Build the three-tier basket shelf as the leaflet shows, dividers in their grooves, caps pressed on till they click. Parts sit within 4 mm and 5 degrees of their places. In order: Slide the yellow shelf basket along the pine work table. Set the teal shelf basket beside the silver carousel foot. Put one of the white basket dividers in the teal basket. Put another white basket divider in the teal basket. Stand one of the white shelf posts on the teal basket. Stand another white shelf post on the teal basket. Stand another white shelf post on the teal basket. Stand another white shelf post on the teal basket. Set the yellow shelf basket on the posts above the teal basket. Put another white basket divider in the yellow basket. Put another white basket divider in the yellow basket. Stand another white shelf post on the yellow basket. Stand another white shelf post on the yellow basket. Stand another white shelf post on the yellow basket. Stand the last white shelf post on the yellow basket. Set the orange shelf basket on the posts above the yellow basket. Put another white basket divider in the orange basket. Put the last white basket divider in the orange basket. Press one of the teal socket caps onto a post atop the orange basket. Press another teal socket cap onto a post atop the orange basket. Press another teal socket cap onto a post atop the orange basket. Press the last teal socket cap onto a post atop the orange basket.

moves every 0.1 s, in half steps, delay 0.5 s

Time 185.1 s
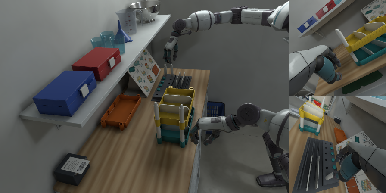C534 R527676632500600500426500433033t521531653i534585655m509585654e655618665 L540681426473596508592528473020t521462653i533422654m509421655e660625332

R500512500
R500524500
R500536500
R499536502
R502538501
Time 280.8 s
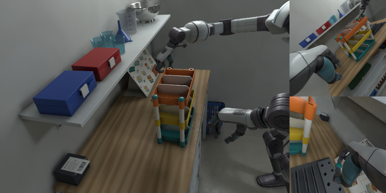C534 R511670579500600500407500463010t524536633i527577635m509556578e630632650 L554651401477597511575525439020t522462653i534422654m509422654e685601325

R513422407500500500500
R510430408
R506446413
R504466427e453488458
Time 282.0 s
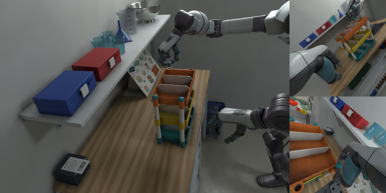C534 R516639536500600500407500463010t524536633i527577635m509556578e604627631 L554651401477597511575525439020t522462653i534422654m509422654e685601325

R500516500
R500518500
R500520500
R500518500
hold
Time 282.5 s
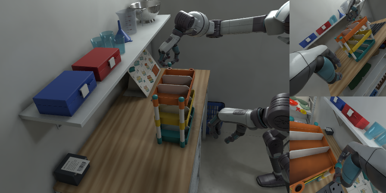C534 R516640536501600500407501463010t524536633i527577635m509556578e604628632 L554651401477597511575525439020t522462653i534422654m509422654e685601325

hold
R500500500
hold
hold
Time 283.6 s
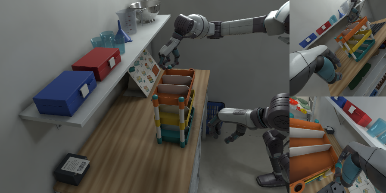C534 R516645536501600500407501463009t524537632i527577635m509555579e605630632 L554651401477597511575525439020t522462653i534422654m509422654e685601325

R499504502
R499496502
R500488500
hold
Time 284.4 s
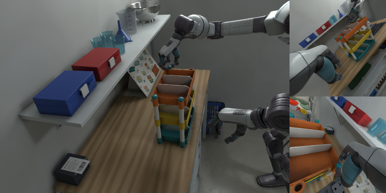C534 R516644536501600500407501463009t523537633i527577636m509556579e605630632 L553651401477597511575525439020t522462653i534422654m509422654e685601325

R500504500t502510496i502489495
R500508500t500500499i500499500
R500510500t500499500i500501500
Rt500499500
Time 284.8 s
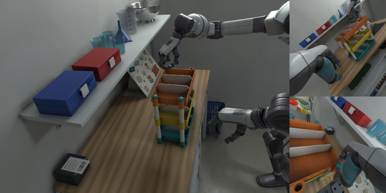C534 R516643536501600500407501463009t523537633i527577636m509556579e605630632 L554651401477597511575525439020t522462653i534422654m509422654e685601325

Rt500499500i500501500
Rt500499500i500501500
Rt500494501i499506500m500500501
R500500500t500491501i498511499m500499506
Rt501493500i498511498m500498509
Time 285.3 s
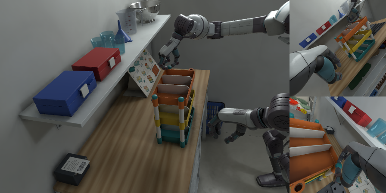C534 R516644536501600500407501463011t523536633i527578636m509556579e605630632 L554651401477597511575525439020t522462653i534422654m509422654e685601325

R500498500t501499500i499506499m500498509
R500496500t501502500i500499500m500500507
R500492500
R500478500m500500503
R500464500
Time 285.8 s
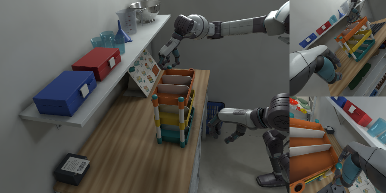C534 R516644536501600500407501463023t523527634i525588635m509555585e605630632 L554651401477597511575525439020t522462653i534422654m509422654e685601325

R499456502e492474499
R500458506
R499480523
R498510537
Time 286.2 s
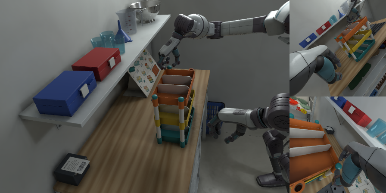C534 R516643536501600500407501463021t524529634i525587635m509554592e604630631 L554651401477597511575525439020t522462653i534422654m509422654e685601325

R495542558
R494556572
R494568587
R494570593
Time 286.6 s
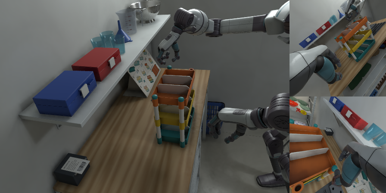C534 R516635538501600500407501463021t524529634i525587635m509554593e604625632 L554651401477597511575525439020t522462653i534422654m509422654e685600325

R492574597
R492572599e564504547
R492572597e563500545
R494570597
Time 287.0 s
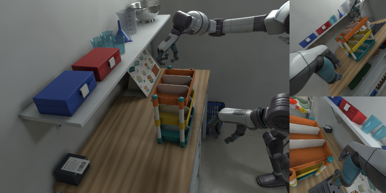C534 R515645551501600500407501463021t524529634i525587635m509554593e613629640 L553651401477597511575525439020t522462653i534422654m509422654e685600325

R494572597
R493572599
R492572599
R492572597
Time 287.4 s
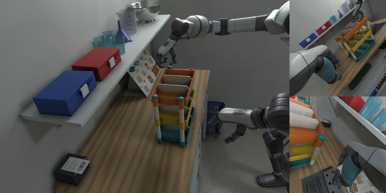C534 R513660571501600500407501463021t524529634i525587635m509554593e626630649 L554651401477597511575525439020t522462653i534422654m509422654e685601325

R492570597
R493572599501500503500
R493570599e527498514
R492570597
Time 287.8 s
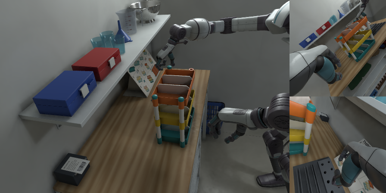C534 R512674590501600500407501463021t524529634i525587635m509554593e636631654 L554651401477597511575525439020t522462653i534422654m509422654e685601325

R494562587
R494556572
R497546546
R498534525
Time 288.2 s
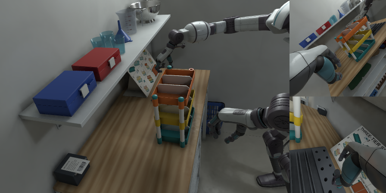C534 R511688610500600500407500462021t524529634i525587635m509554593e642632657 L554651401477597511575525439020t522462653i534422654m509422654e685601325

R500520506
hold
hold
hold
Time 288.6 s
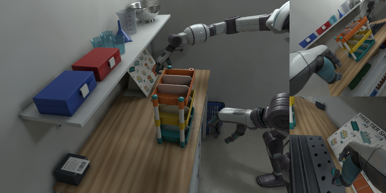C534 R510700625500600500407500463021t524529634i525587635m509554593e644634657 L554651401477597511575525439020t522462653i534422654m509422654e685601325

hold
R498512499
R498524499
R498536499
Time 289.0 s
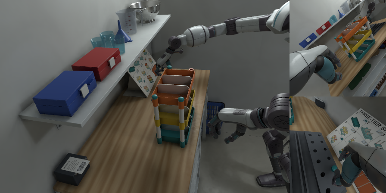C534 R510702626500600500407500463021t524529634i525587635m509554593e644635657 L554651401477597511575525439020t522462653i534422654m509422654e685601325

R500536500t500501499i500498500
R500534500t500504499i501495500
R500528500t500504500
R500516500i501495500
Rt499502500i500495500
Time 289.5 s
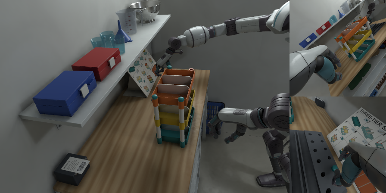C534 R510705626500600500407500463021t524529634i525587635m509554593e643636656 L554651401477597511575525439020t522462653i534422654m509422654e685601325

R500500500t499502500i500495500
Rt500503500i501495500
Rt500503500i500495500
Rt500500499i500499499
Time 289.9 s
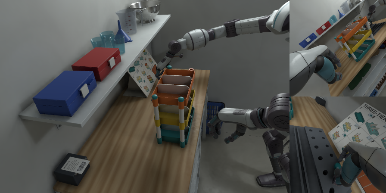C534 R510712626500600500407500463015t524533633i526582635m509554593e643639655 L554651401477597511575525439020t522462653i534422654m509422654e685601325

Rt500501498i500498498m500500498
R500500500t501504498i501496498m500499496
R500492500
R500482500t501505499i501495499m500500496
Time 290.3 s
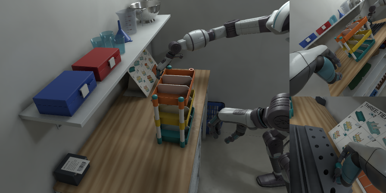C534 R510712626500600500407500463009t524535634i526577636m509554593e643639655 L554651401477597511575525439020t522462653i534422654m509422654e685601325

R500474500i501494498m500500496
R500472500t500505499m500500496
R500476500t500506498m500500496
R500480500m500500496
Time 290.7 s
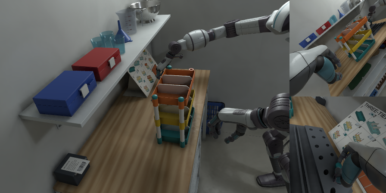C534 R510712626500600500407500463008t524536633i527576635m509553589e643638655 L553651401477597511575525439020t522462653i534422654m509422654e685601325

hold
R500496500m500501497
hold
hold
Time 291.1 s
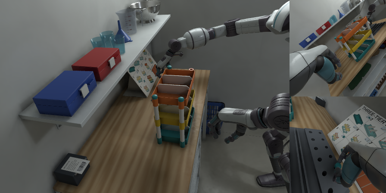C534 R510706626500600500407500463008t524536633i527576635m509553584e644637656 L554651401477597511575525439020t522462653i534422654m509422654e685601325

R501488498m500501498e499486504
R502476494e502484505
R507464479
R519464458
R526452435
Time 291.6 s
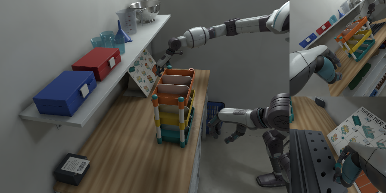C534 R510705626500600500407500463008t524536633i527576635m509554580e644636656 L554651401477597511575525439020t522462653i534422654m509422654e685601325

R532440420
R535434410
R536432409
R536432407498500499500
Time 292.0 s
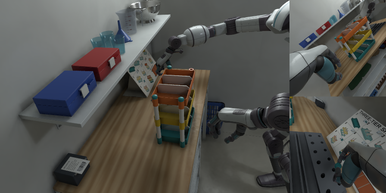C534 R511700623500600500407500463009t524536633i527576635m509555579e645633658 L553651401477597511575525439020t522462653i534422654m509422654e685601325

R534432406e491484501
R534432406
R534432406
R536432407
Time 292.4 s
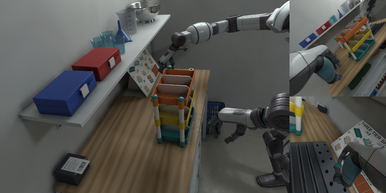C534 R517689607500600501407500463009t524536633i527576635m509555579e647630659 L554651401477597511575525439020t522462653i534422654m509422654e685601325

R536430407
R536432407
R534432406
R534432406e448498474
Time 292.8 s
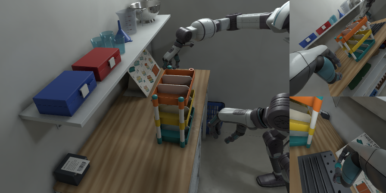C534 R524675588499600500407499463009t524536633i527576635m509555579e644627659 L554651401477597511575525439020t522462653i534422654m509422654e685601325

R534432406
R534432406
R535436404
R533438404
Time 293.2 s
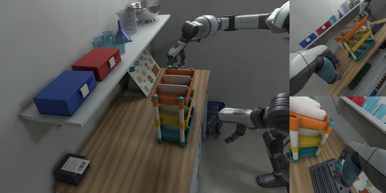C534 R531661569499600500407499463009t524536633i527576635m509555579e637628656 L554651401477597511575525439020t522462653i534422654m509422654e685601325

R531446403
R526458412e428494444
R520474424e441492450
R512494451
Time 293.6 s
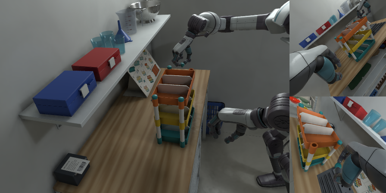C534 R538647550500600500407500463009t524536633i527576635m509555578e624628648 L554651401477597511576525439020t522462653i534422654m509422654e685601325

R507510473
R503514491
R501506496500500500500
hold
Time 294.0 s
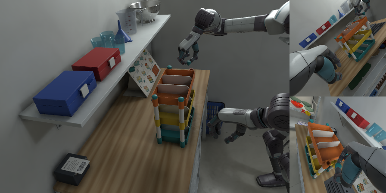C534 R543637532500600500407500463009t524536633i527576635m509555578e610628638 L553651401477597511576525439020t522462653i534422654m509422654e685601325

hold
hold
R501506503
R501510503
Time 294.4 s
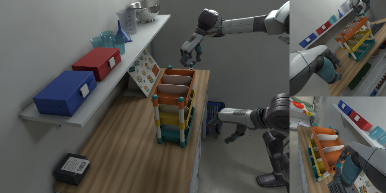C534 R545639527500600500407500463009t524536633i527576635m509555578e608629635 L554651401477597511575525439020t522462653i534422654m509422654e685601325

R501516503
R500516500
R500518500
R500516500
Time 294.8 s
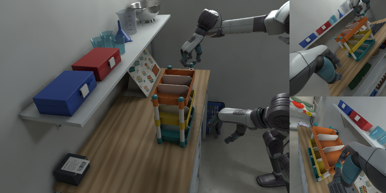C534 R545639526500600500407500463009t524536633i527576635m509555578e608629636 L554651401477597511575525439020t522462653i534422654m509422654e685601325

R500512500
hold
hold
hold
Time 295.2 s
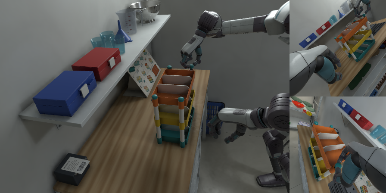C534 R545642527500600500407500463009t524536633i527576635m509555578e609630636 L554651401477597511575525439020t522462653i534422654m509422654e685601325

R500508500t502510497i502489495m500500502
R502514501t502517493i503483491
R502518501t503520492i504480489m500500501
R500522500
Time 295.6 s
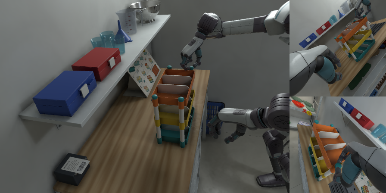C534 R545643527500600500407500463009t524536633i527576635m509555578e610631636 L554651401477597511575525439020t522462653i534422654m509422654e685601325

R500522500501500498500t503521492m500500499
R500520500t502521491
R500512500
R498502499
R500494500
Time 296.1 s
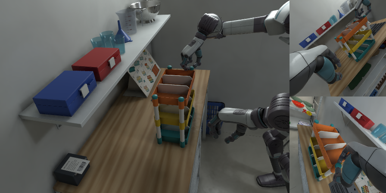C534 R545644527500600500407500463009t524536633i526576635m509555580e611632637 L554651401477597511575525439020t522462653i534422654m509422654e685600325

R500488500
R500488500
hold
hold
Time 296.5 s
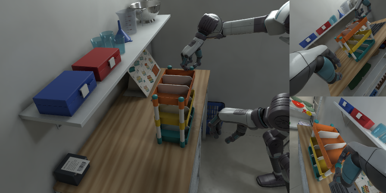C534 R545644527500600500407500463008t524536633i526576635m509555579e610632636 L554651401477597511575525439020t522462653i534422654m509422654e685601325

hold
R500504500t502516493i503484492
R500508500t501505498i501494498
R502508501t500499500i500501500
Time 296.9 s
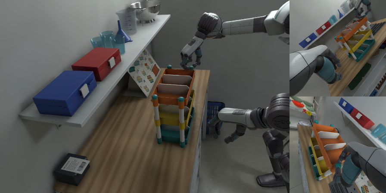C534 R545643527501600500407501463008t524537633i527576636m509555579e610631636 L553651401477597511575525439020t522462653i534422654m509422654e685601325

hold
R500502500t500499500i500501500
Rt500499500i500501500
Rt500497500i500503500
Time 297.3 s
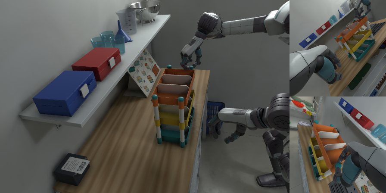C534 R545644527501600500407501463008t524537633i527576636m509555579e610631636 L553651401477597511575525439020t522462653i534422654m509422654e685601325

R500500500t500493500i499509499m500499504
R500498500t500491501i498509499m500500507
R500496500t500496500i499506499m500500507
R500496500t500501500m500500508
R500492500m500500506
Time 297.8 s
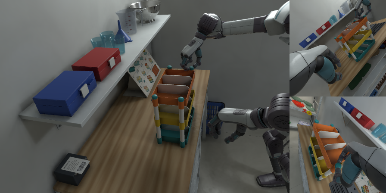C534 R545644527501600500407501463012t524534633i527579636m509555579e610632636 L554651401477597511575525439020t522462653i534422654m509422654e685601325

R500480500i500499500m500500505
R500466500
R499456502
R502452507
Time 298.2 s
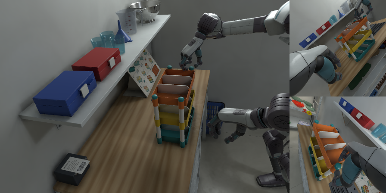C534 R545643527501600500407501463022t524528634i525587635m509555588e610631636 L554651401477597511575525439020t522462653i534422654m509422654e685601325

R507464522e507476515
R512482538e527480532
R520498564
R526504583
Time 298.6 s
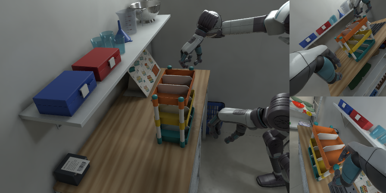C534 R545638527500600500407500463020t524529634i525586635m509555593e608629635 L554651401477597511575525439020t522462653i534422654m509422654e685601325

R531508600
R534508605
R534506609
R534504609
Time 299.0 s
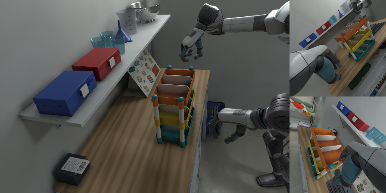C534 R547633534500600500407500463020t524529634i525586635m509555593e613625641 L553651401477597511575525439020t522462653i534422654m509422654e685601325

R533506608
R534506605
R531506593
R526504579
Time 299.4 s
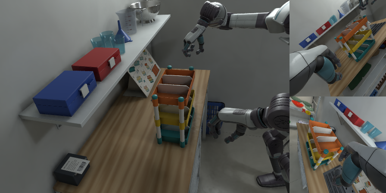C534 R554634554500600500407500463020t524529634i525586635m509555593e635621656 L554651401477597511575525439020t522462653i534422654m509422654e685601325

R518504557
R510502539
R504500520
hold
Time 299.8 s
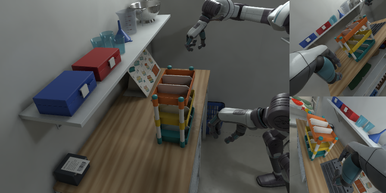C534 R561635575500600500407500463020t524529634i525586635m509555593e660609667 L554651401477597511575525439020t522462653i534422654m509422654e685601325

hold
hold
hold
hold
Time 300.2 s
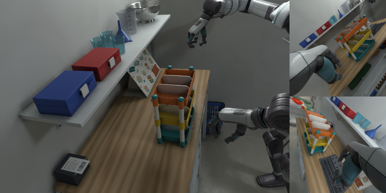C534 R564636584500600500407500463020t524529634i525586635m509555593e672601670 L554651401477597511575525439020t522462653i534422654m509422654e685601325

hold
hold
hold
hold
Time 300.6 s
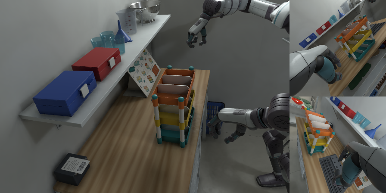C534 R564636584500600500407500463020t524529634i525586635m509555593e672601670 L554651401477597511575525439020t522462653i534422654m509422654e685601325

hold
hold
hold
hold
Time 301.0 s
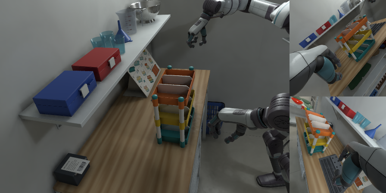C534 R564636584500600500407500463020t524529634i525586635m509555593e672602670 L554651401477597511575525439020t522462653i534422654m509422654e685601325

done
